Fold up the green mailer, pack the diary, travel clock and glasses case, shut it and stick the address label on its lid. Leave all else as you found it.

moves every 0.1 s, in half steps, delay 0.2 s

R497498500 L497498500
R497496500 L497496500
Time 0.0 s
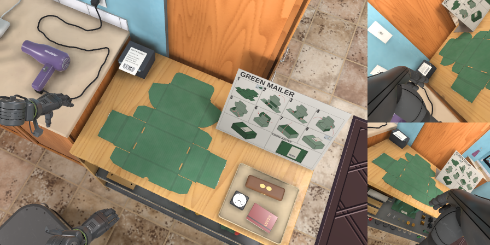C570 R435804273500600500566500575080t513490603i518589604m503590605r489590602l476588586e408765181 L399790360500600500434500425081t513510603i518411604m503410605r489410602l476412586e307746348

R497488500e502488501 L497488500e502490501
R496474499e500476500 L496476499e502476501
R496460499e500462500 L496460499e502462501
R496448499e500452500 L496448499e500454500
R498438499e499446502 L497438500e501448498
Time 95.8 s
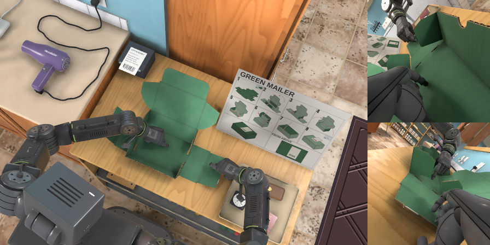C570 R536863327480597514420476555030t513510591i513569592m505536562r492533556l482533550e547797246 L476862358505599511404501528057t513510603i513416605m505463562r492466555l482467550e382806342

R473498512505500507500
R473492512512500517500
R476482511519500528500
R477462510519500531500e493510492
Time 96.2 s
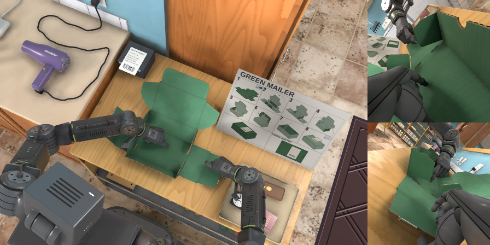C570 R532863329478596515421473555030t513510591i513569592m505536562r492533556l482533550e546798247 L476862358505599511404501528057t513510603i513416605m505463562r492466555l482467550e382806342

R478444508516500525500
R470428512t500501500
R464420517505500507500
R453418521t501501500
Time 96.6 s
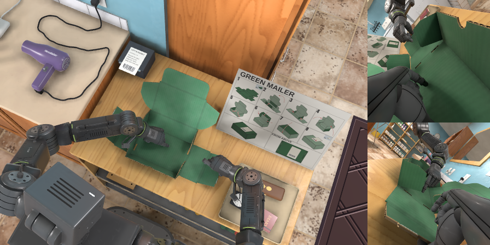C570 R528857331464590525426456551031t512509591i513569592m505536562r492533556l482533550e545800246 L476862358505599511404501528057t513510602i513416605m505463562r492466555l482467550e382806342

R445422525
R436430529
R430440531e508488516 Li503508502
R423450533500500503500e503494525
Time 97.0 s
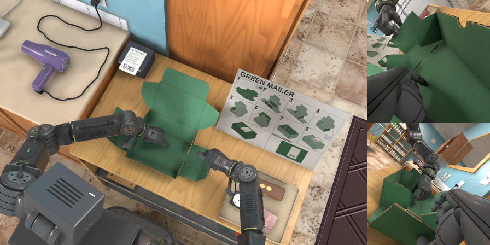C570 R520844335462589527427454551030t513510591i513569592m505536562r492533556l482533550e548797243 L476862358505599511404501528057t513510603i513416605m505463562r492466555l482467550e382806342

R423458536e499498530
R443474527t500501499
R469486514
hold
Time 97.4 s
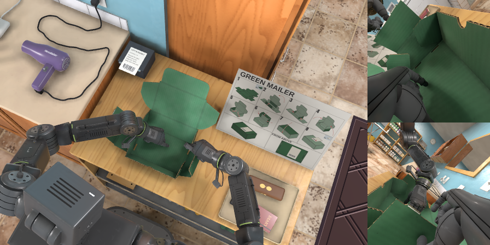C570 R508834340462588527427453550030t513510591i513569592m505536562r492533556l482533550e548795247 L476862358505599511404501528057t513510603i513416605m505463562r492466555l482467550e382806342

R504502498500500500500t499500500
R531516486498500496500
R562530473495500493500 Li503507502
R583548463495500491500t500499500
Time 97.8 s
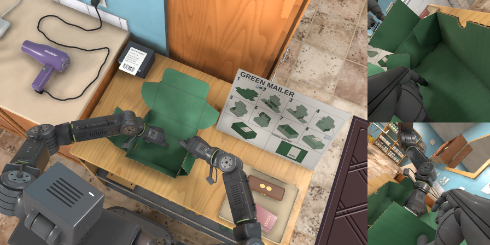C570 R504833342461588527428453550029t513511590i513569592m505536562r492533556l482533550e548795249 L476862358504599511404501528057t513510603i513416605m505463562r492466555l482467550e382806342

R587558461493500489500 Li503507501
R581564462493500489500 Li503506501
R581558462493500489500
R583516456493500489500e517474475
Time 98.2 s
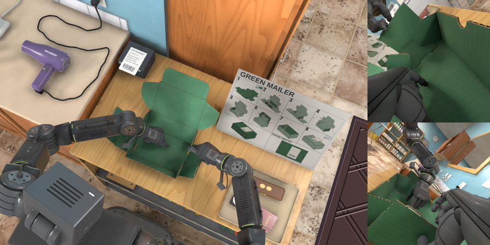C570 R516839337465591524426458552030t513510591i513569592m505536562r492533556l482533550e549794245 L476862358504599511404501528057t513509603i513416605m505463562r492466555l482467550e382806342

R584468449495500491500e530448462
R563426446499504482500 Li503507502
R534414448503508474500 Li503508502
R507434465
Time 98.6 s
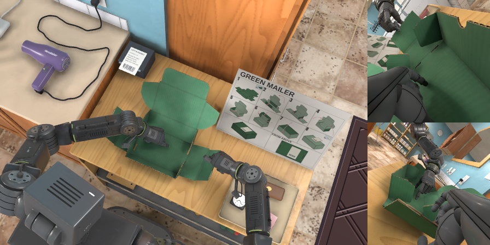C570 R530844329470593521423464553030t513510591i513569592m505536562r492533556l482533550e551791241 L476862358504599511404501528057t513509603i513416605m505463562r492466555l482467550e382806342

R498466483501504488500 Li503509502
hold
hold
R500500500
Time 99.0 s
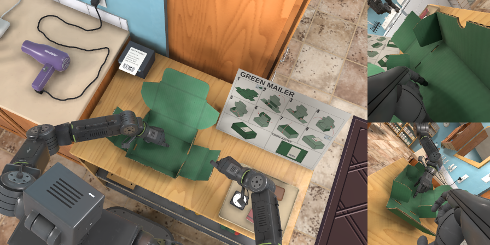C570 R535832322482596523422472556030t513510591i513569592m505536562r492533556l482533550e556779231 L476862358504599511404501528057t513509603i513416605m505463562r492466555l482467550e382806342

hold
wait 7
Rt501495505i500507503m500502507r500500502
Rt501484509i501522504m499513523r499503517l501498506
Rt501472507i503532501m498546534r497527538l499510529
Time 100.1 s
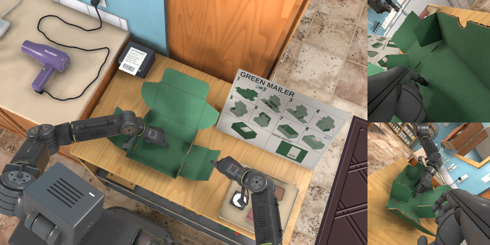C570 R535832322483596523422472556030t513510591i513569592m505536562r492533556l482533550e556778231 L476862358504599511404501528057t513510603i513416605m505463562r492466555l482467550e382806342

Rt499467496i505529496m498565522r497564534l494543536
Rt499475490m499560503r499567515l492569515
Ri502510495r501550494l493559493
Rl498530484
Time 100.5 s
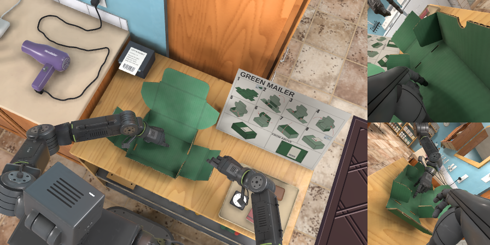C570 R535832322483596523422472556080t514483599i515601594m503577598r489559595l481543580e556778231 L476862358504599511404501528057t513510603i513416605m505463562r492466555l482467550e382806342

Rt500498497r500509494
Rt500499499r500504497l500504495
R496500505498504503500t500504504i500495504m501495504r500497503l501500501 Li502509502
R489498511490514513500r500496504
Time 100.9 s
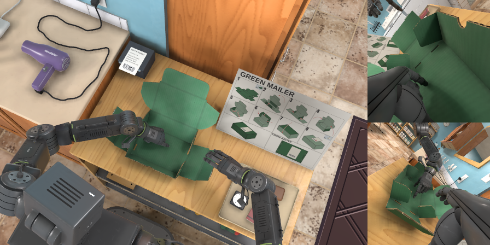C570 R535832322483596523422472556080t513469589i517610589m503610591r490609589l474601574e556778231 L476862358504599511404501528057t513510603i513416605m505463562r492466555l482467550e382806342

R482496519485524522500i500495504m500496504r500496504
R480494522482530526500t500504502i500498501m500499500
R477494523480530528500t500499499i500499501m500499501
R477496523479530529500t500501501i500499501m500499501 Li503509502
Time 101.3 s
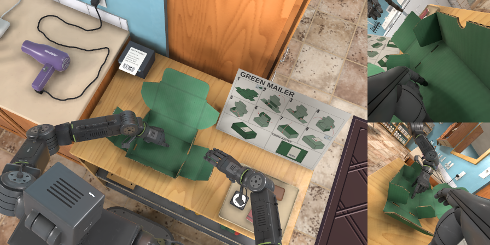C570 R533832323479596520427470562080t513473593i517605593m504606595r490607592l475602574e556779231 L476862358504599511404501528057t513510603i513416605m505463562r492466555l482467550e382806342

R477496520479530529500t500508505i500494503m500496502
R478496521479532529500t500501500i500499500m500499500
R478496521480532528500t500498499i500502499m500501499
R477496523482532529500m500502499
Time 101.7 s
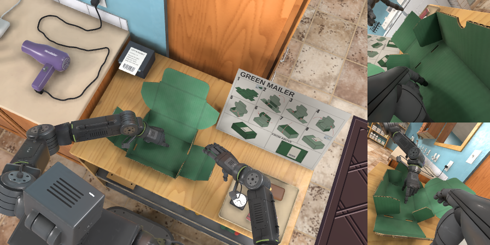C570 R529831327466593514445468577080t513476595i517603595m503604596r490606592l475601575e555781233 L476862358504599511404501528057t513510603i513416605m505463562r492466555l482467550e382806342

R475496521482532529500
R477496520480530528500
R478496521480530528500
R478496521480530528500
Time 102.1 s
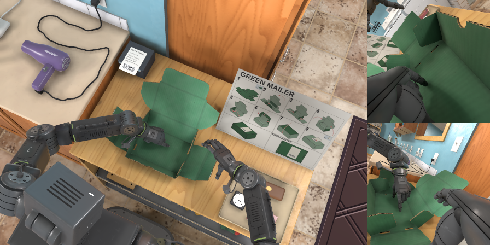C570 R525830330452587512466470589080t513474594i517605594m503605595r490606592l475601575e555782234 L476862358504599511404501528057t513510603i513416605m505463562r492466555l482467550e382806342

R478496521480532528500
R477496520480532528500
R477496520480532528500e504494508
R477498520481532531500e504492511
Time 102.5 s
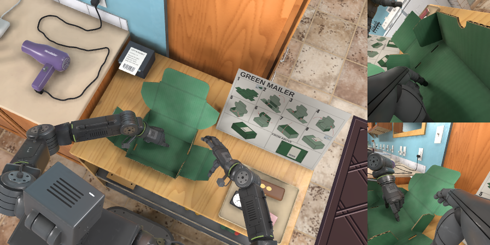C570 R521829334441580511487477597080t513474594i517605594m503605595r490606592l475601575e555783236 L476862358504599511404501528057t513510603i513416605m505463562r492466555l482467550e382806342

R477496520481530531500e506490512
R475498519479530529500e503496512
R475496519480530528500e504494514
R475496519480532528500
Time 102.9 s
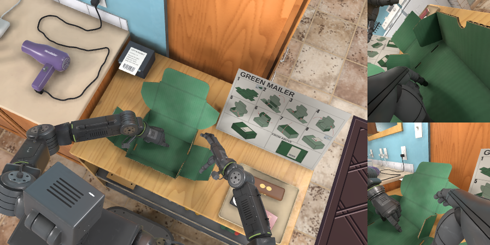C570 R517828337430570515509488599080t513474594i517605594m503605595r490606592l475601575e555782238 L476862358504599511404501528057t513510603i513416605m505463562r492466555l482467550e382806342

R472502526483528525500
R462514539485522522500
R450532550490514515500
R448556556494508508500
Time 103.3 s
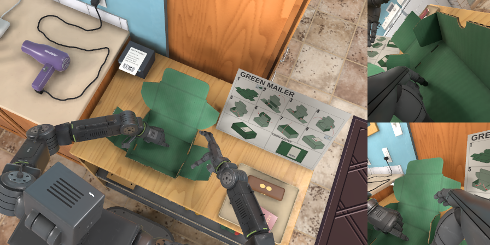C570 R512828341423560521527502596080t513474594i517605594m504605595r490606592l475601575e556781240 L476862358504599511404501528057t513510603i513416605m505463562r492466555l482467550e382806342

R457562548
R474546530
hold
hold
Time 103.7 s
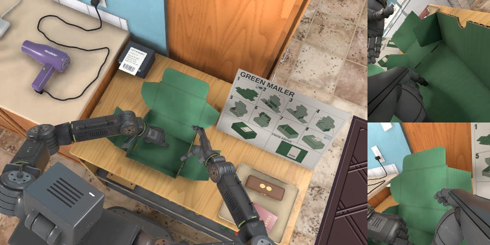C570 R504835350420555523533509594080t513474594i517605594m503605595r490606592l475601575e553787250 L476862358504599511404501528057t513510603i513416605m505463562r492466555l482467550e382806342

hold
hold
hold
hold
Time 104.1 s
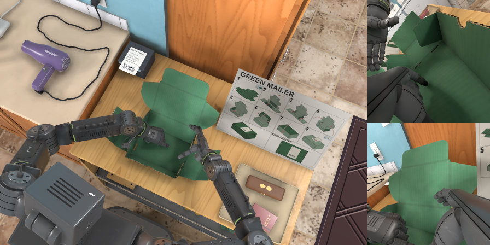C570 R503838351420556523533509594080t513474594i517605594m503605595r490606592l475601575e552789252 L476862358504599511404501528057t513510603i513416605m505463562r492466555l482467550e382806342

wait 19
R497516498
R495530493
R493534492
R494526488
R489512479
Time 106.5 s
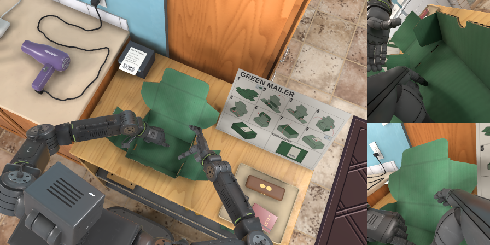C570 R502840351420556523533509594080t513474594i517605594m503605595r490606592l475601575e551790252 L476862358504599511404501528057t513510603i513416605m505463562r492466555l482467550e382806342

R485502468
R480498461r499499500
R477500459r498498501
R477506459
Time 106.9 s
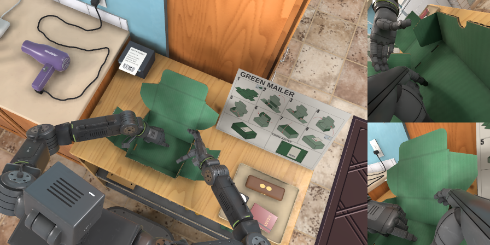C570 R501842348420556523533508594080t513474594i517605594m503605595r491607592l475601575e551791250 L476862358504599511404501528057t513510603i513416605m505463562r492466555l482467550e382806342

R479510463r498498501 L492516497
R484510475r497497501 L490478500
Rr497497502 L485432503
R495502493r496498502 L486386504t501500501
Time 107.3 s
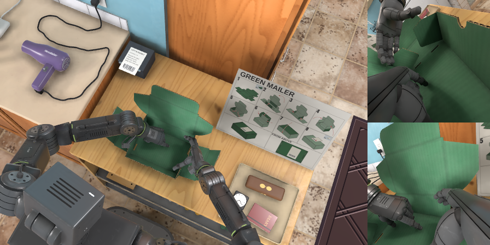C570 R498843341421556523533508594080t513474594i517605594m503605595r491607591l475601575e550792244 L476862358504599511404501528057t513509603i513416605m505463562r492466555l482467550e382806342

L484368498t498503500i499492498
L474388469492494497500t497504500i497488497
Rr495499501l500500499 L458420437485486493500i498489497
L441454407482478488500
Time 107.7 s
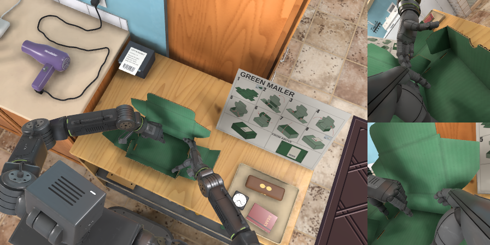C570 R497843340421556523533508594080t513474594i517605594m503605595r491605592l475601575e550793242 L474847358503599511404500528052t515508604i515423607m505463562r492466555l482467550e379802346

Rl500501499 L432476390485474483500
L424500384496472479500
Rl500502498 L420520378506470477500
L419530377515470474500
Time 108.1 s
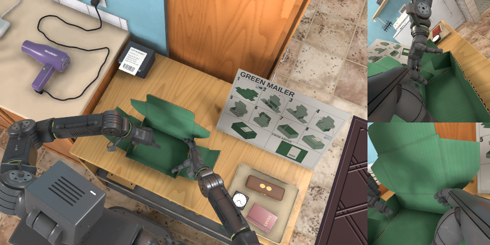C570 R497843339421556523533508594080t513474594i517605594m503605595r490605593l475601575e550793242 L466837346508600504402508517061t513511603i513412604m505463562r492466555l482467550e367802343

Rr496499500l501500500 L424530384518472474500i499499500
L445520415514482483500
Rl500499501 L470510454507490491500
Rr496499501
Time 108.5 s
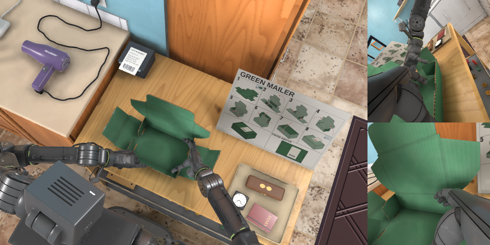C570 R497843339421556523533508594080t513474594i517605594m503605595r490605592l475602573e550793242 L454840326521597513402521501061t513511603i513411604m505463562r492466555l482467550e347806324

hold
Rl501499501 L498502499
hold
Rr497500500
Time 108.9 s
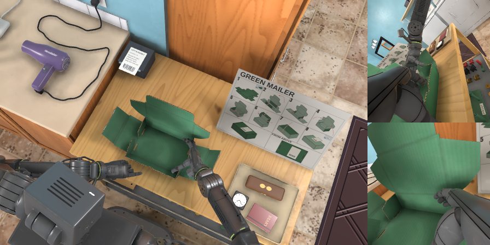C570 R497843340421556523533508594080t513474594i517605594m503605595r489605593l475602574e550793242 L450842321525595517403526497061t513511603i512411604m505463562r492466555l482467550e342806317

Li501500500m500500501
Li503500501m499499512
Rr496500500 Li505500500m499489529
Rr496501500 Li506499500m499464539
Lm501454529
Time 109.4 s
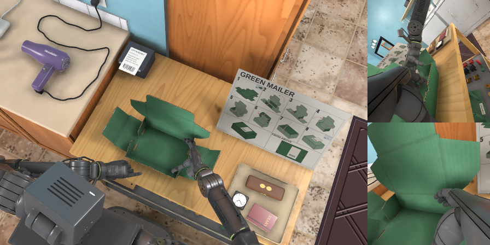C570 R497843340421556523533508594080t513474594i517605594m503605595r489605593l475602574e550793242 L450842321525595517403525497061t513511603i514411604m505464565r492466555l482467550e342806317

Lm501459513
Lm501477502
hold
Rl501499501 Li500502501m500499499
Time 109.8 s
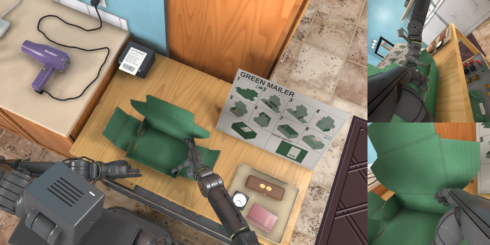C570 R497843339421556523533508594080t513474594i517605594m503605595r489606592l475602574e550793242 L450842321525595517403525497081t513511603i519410604m505420606r492466555l482467550e342806317

L517518488t500494501i500508501m500507499
L544548471t500489501i500510501m500511500
Rr497499500 L574572464t500492501i500506500m500506500
L594578472t500495500i500505500m500506500
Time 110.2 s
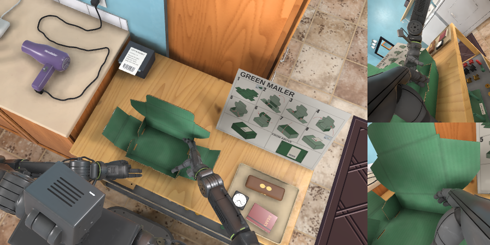C570 R497843339421556523533508594080t513474594i517605594m503605595r489606592l475602574e550793242 L450842321525595517403525497081t513509604i519414605m505413605r492466555l482467550e343807316

L586556494t500496500i500503500m500503500
L564524520t500482501i500509501m500509500r500500498l500500498
L537498540t500495500i500503500m500503500r499500500l500500499
L524484547500502500500t500503500i500499500m500499500r500500501l500500501
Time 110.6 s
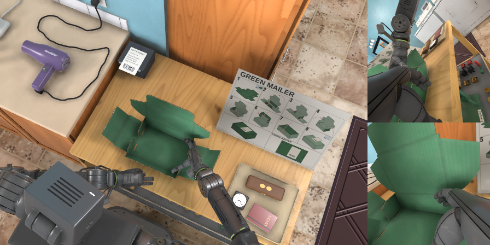C570 R497843339421556523533508594080t513474594i517605594m503605595r490605592l475602574e550793242 L464854316524596517403525497065t513500604i519422605m505422605r492466555l482467550e356818310

L518484545t500508499r500500501l500500501
Rr496501500 L518484542500500500500
R497506498506500499500 L514490531
R497512495514500496500 L508494519
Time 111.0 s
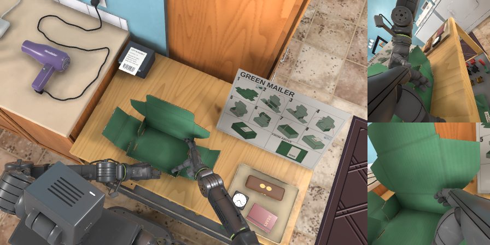C570 R497843339421556523533508594080t513474594i517605594m503605595r490605592l475602574e550793242 L470853323524596516403525498060t513496605i519424606m505425605r492466555l482467550e362819316

R495516493522500495500 Lm500498500
R496520492526500493500
R495518493521500493500
Rr496499500
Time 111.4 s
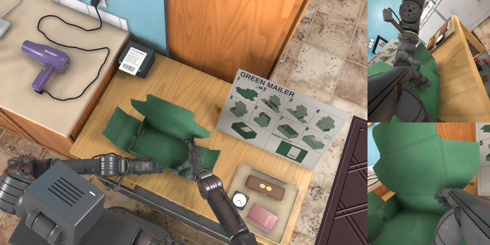C570 R497844339422556527533500594080t513474594i517605594m503605595r490606592l475602574e549794241 L472852327524596516403525498062t513498604i519423606m505424605r492466555l482467550e364818319

hold
Rl501498502
Rt498501500
R497502498500500503500t497501500r496499501
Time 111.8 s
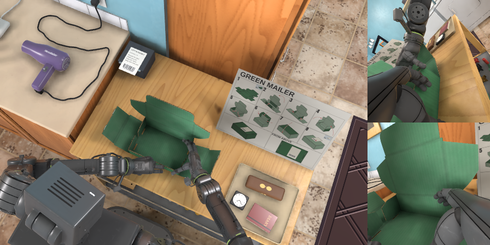C570 R497846339424556533533490594080t514473594i517605594m503605595r490606592l475602574e548796239 L472852327524596517403525498062t513498604i519423606m506424605r492466555l482467550e364818319

Lm499498500
hold
Rt497501500l501499501
hold
hold
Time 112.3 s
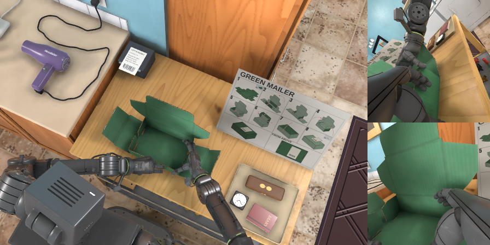C570 R497846339424556533533490594080t514474594i517605594m503605595r490605592l476601575e548796239 L472852327524596517403525498062t513498604i519423606m505423605r492466555l482467550e364818319

Rt497501501 L498498499
R497504500t499502501i500498501r499500500l500500501 Lm500499500
Rt499505503i500496502m500498501
Rt499508505i500495503r499500500
Rt499507504m500498501r499500500l500501499
Lm500501500
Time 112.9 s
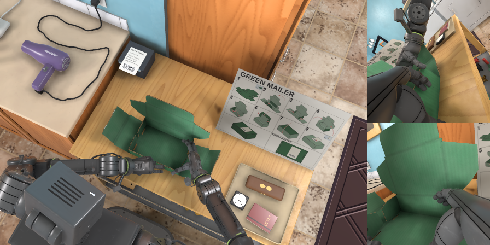C570 R497846339424556533533490594080t514475594i517602595m504604596r491606592l476601575e548796239 L472852327524596517403525498063t513498604i519423606m505422605r492466555l482467550e364818319

Rt498503501i500501499
Rt498500500i500503499m500501500
Rt498498499i500503498 L487496494
Rt498498499 L460492483
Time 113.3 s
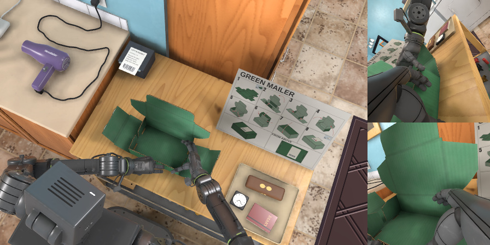C570 R497846339424556533533490594080t515478596i517600597m504603596r491606592l475602574e548796240 L472852327524596517403525498063t513498604i519423606m505423605r492466555l482467550e364818319

Ri500501499m500501499 L428486481
Ri500499501m500499501r498492506l501493507 L401482496
Rt498499500i500501500m500501500r498499501l500499501 L386480515
L380478530
